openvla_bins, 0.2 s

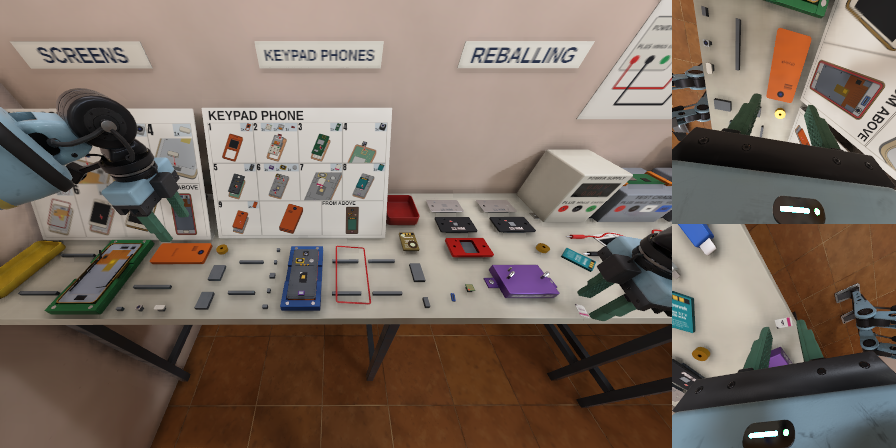R 477 146 413, 0 72 70, -26 67 -69, 35. L -338 -1 465, 1 72 70, -1 -70 72, 61. Base. Head 0 44. Camera 1274, 0 -72 -70

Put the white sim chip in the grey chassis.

129 137 136 128 131 128 75 128 128 128 128 128 128 142 128 128 128 128 128
